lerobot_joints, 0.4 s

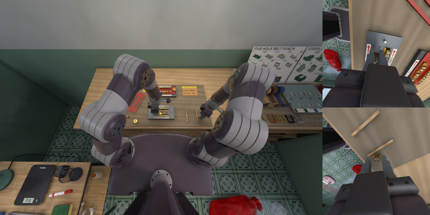R joints 25 9 59 95 11 21 -102, 323 -297 71, -3 9 -100, 92 -39 -7, 34. L joints -28 22 38 103 -10 18 129, 350 48 81, 0 6 -100, 100 1 0, 15. Torso joints 736. Base. Head 0 62. Camera 6 -1 793, 47 0 -88, 0 -100 0
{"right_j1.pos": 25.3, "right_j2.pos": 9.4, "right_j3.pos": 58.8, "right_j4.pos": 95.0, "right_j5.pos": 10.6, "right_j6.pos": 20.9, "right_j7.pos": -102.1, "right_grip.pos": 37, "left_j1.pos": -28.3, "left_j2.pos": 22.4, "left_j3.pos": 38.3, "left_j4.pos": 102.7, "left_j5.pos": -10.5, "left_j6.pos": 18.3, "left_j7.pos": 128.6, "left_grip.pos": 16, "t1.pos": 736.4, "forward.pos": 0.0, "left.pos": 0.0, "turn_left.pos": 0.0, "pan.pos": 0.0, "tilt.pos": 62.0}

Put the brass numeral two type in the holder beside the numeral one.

{"right_j1.pos": 24.8, "right_j2.pos": 11.9, "right_j3.pos": 60.0, "right_j4.pos": 93.3, "right_j5.pos": 12.2, "right_j6.pos": 18.9, "right_j7.pos": -101.7, "right_grip.pos": 37, "left_j1.pos": -27.5, "left_j2.pos": 27.9, "left_j3.pos": 38.1, "left_j4.pos": 99.3, "left_j5.pos": -6.9, "left_j6.pos": 18.5, "left_j7.pos": 123.8, "left_grip.pos": 10, "t1.pos": 736.4, "forward.pos": 0.0, "left.pos": -0.1, "turn_left.pos": 0.0, "pan.pos": 0.1, "tilt.pos": 61.9}
